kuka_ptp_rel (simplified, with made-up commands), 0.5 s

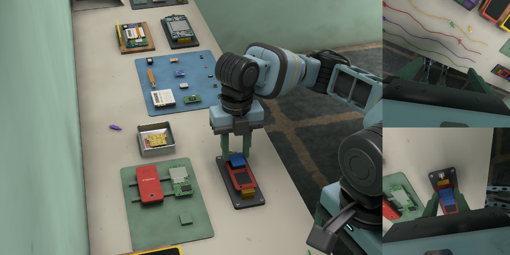R joints -2 72 54 120 90 -108 121, 338 -505 52, 3 10 -99, -98 22 0, 37. L joints 153 5 -86 85 -61 98 -97, 430 -46 242, 0 0 -100, 0 -100 0, 110. Torso joints 310. Camera 777 227 805, -32 -71 -62, -91 42 -2

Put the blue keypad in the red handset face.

R: PTP_REL {A1 -0.32, A2 -0.42, A3 -0.68, A4 0.09, A5 -0.74, A6 0.76, A7 -0.33}
R: GRIP(35.1)
